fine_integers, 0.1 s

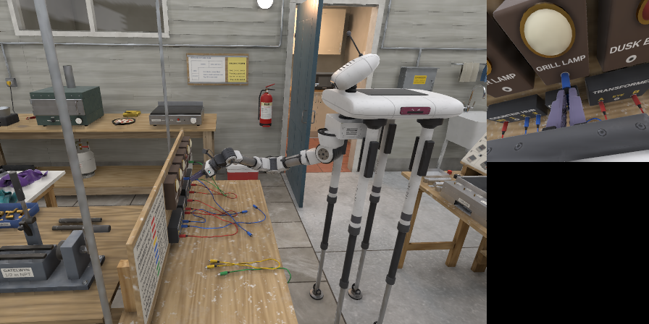R 932 -26 233, 84 -1 -55, -3 -100 -2, 7. Base. Camera 806 1383 889, -9 -92 -37, -100 9 1
93162,-2619,23291,-27563,640,-14941,651,0,0,0

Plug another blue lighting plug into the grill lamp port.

94445,-2842,23048,-27475,641,-15132,0,20,-2,0
